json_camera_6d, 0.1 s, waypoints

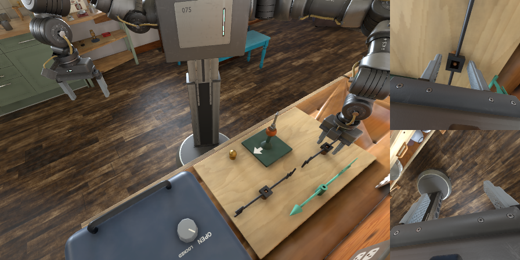R -371 -125 660, 7 67 74, -100 9 2, 110. L 521 63 736, 7 67 74, 53 60 -60, 52. Camera 679, -7 -67 -74
{"right": {"position": [-0.371, -0.125, 0.660], "rotation": [0.051, 0.736, -0.675, -0.996, 0.087, 0.019], "gripper": 0.110}, "left": {"position": [0.521, 0.063, 0.736], "rotation": [0.846, -0.434, 0.308, 0.527, 0.602, -0.599], "gripper": 0.052}}

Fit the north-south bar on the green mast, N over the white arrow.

{"right": {"position": [-0.372, -0.125, 0.660], "rotation": [0.041, 0.737, -0.674, -0.996, 0.080, 0.026], "gripper": 0.110}, "left": {"position": [0.521, 0.063, 0.736], "rotation": [0.846, -0.434, 0.308, 0.527, 0.602, -0.600], "gripper": 0.012}}
